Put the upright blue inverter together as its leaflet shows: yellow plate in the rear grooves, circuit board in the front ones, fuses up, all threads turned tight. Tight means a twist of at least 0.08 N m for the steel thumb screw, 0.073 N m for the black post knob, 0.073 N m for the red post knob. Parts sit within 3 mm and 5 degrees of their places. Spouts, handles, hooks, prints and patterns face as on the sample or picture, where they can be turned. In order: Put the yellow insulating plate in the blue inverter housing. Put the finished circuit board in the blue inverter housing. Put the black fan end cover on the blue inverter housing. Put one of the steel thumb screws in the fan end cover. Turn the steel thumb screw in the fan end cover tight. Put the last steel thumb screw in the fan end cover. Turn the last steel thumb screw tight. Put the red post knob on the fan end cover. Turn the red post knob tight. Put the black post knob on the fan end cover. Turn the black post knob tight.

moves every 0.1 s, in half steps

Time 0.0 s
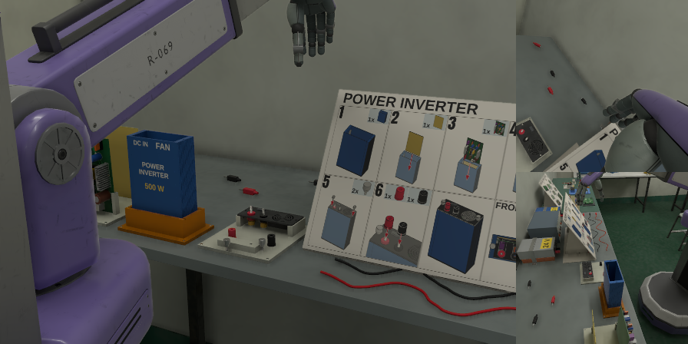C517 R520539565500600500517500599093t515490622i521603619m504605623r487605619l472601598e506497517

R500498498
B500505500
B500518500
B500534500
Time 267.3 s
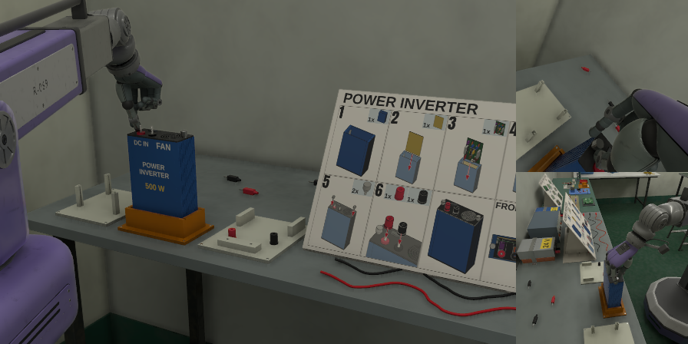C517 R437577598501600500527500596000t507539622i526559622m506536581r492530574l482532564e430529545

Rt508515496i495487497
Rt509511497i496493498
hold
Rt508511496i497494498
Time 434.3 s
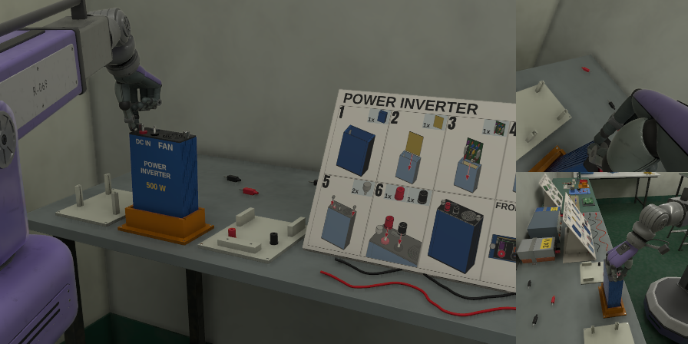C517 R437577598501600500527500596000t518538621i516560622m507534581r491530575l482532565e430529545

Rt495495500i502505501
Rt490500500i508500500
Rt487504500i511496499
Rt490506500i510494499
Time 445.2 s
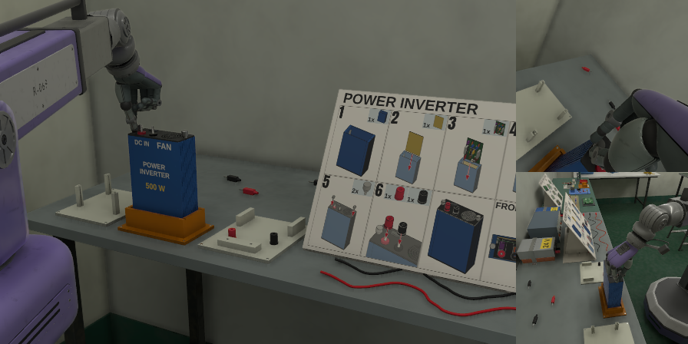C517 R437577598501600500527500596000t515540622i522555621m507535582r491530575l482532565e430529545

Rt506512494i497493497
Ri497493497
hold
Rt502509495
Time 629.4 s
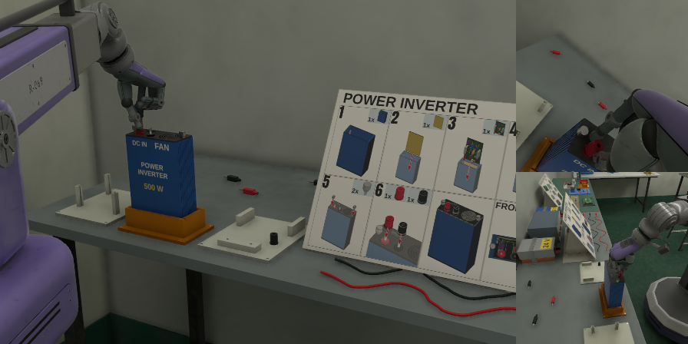C517 R440575593500600500556500583000t507537622i523556621m506536583r491530576l483531565e426527542

Rt511512495i496493497
Rt511512495i496492497
Rt511512495
Rt510513494i499488496
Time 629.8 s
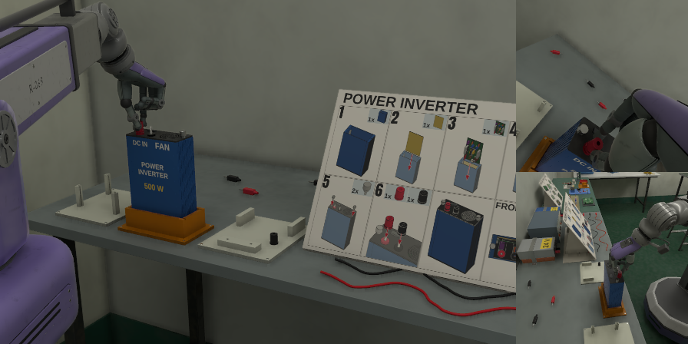C517 R440575592500600500556500583000t512536622i518560622m506535582r491530576l483531565e426527542

hold
Rt503498499i498503500
Rt501495499i498506500
Rt501496500i499506500
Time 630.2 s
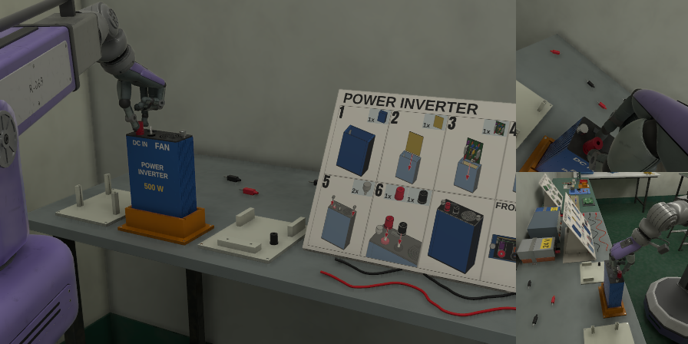C517 R440575592500600500556500583001t515533621i516563622m506535582r491530576l483531565e426527542

Rt497498500i504503500
Rt491501500i509499500
Rt488505500i512495500
Rt489507500i509494500
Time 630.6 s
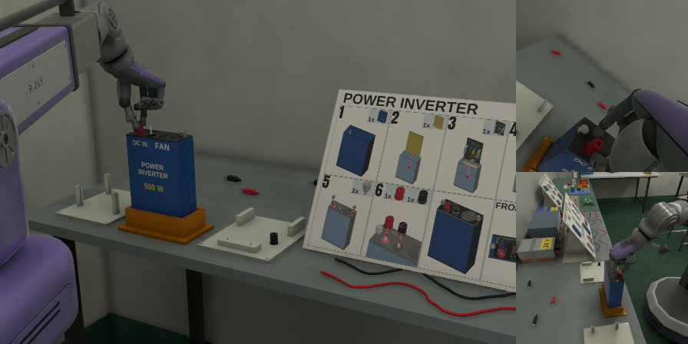C517 R440575593500600500556500583001t507533621i525564622m506535582r491530576l483531565e426527542

Rt497508500i503493500
Rt505511499i496490498
Rt510514497i493486496
Rt511510498i495491497
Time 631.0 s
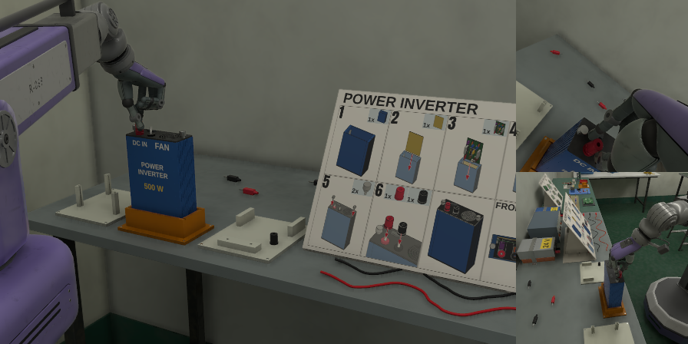C517 R440575593500600500556500583000t505538622i525556621m506536583r491530576l483531565e426527542

hold
Rt510510497i497493498
Rt510510496
Rt510511495i496491497
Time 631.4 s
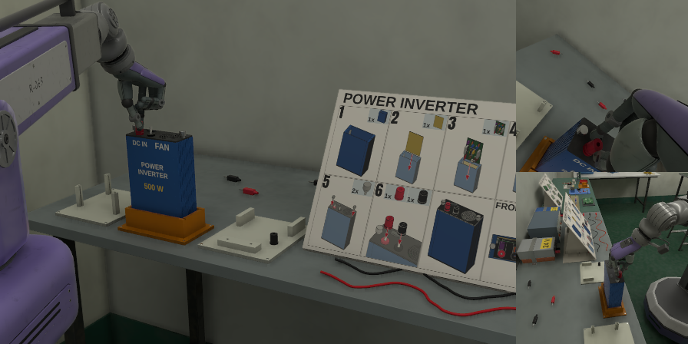C517 R440575593500600500556500583000t507538622i523557622m507536582r491530576l483531565e426527542

Rt511511495i496491497
Rt511512495
Ri497489497
Rt509513494
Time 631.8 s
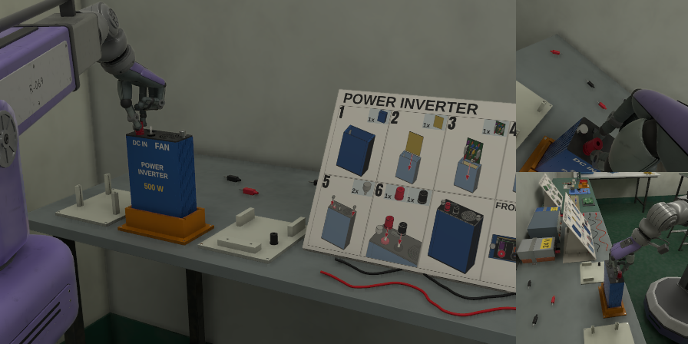C517 R440575593500600500556500583000t512536622i518560622m506535582r491530576l483531565e426527542

Rt505499499i498502500
Rt503497499i499505500
Rt502496500i499506500
Rt499497500i502504500
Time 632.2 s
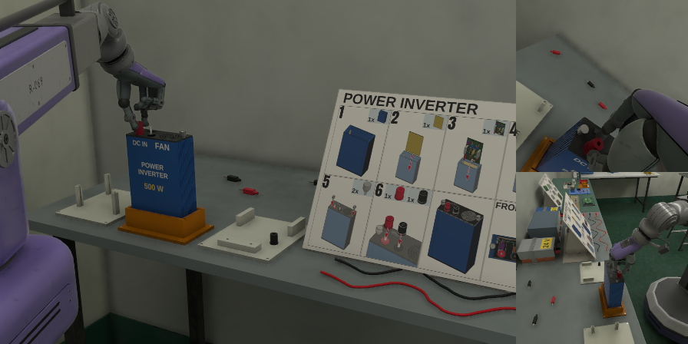C517 R440575593500600500556500583002t515533621i515564622m506535582r491530576l483531565e426527542

Rt493499500i507501500
Rt488503500i511497499
Rt488507500i511494500
Rt494508500i506493500
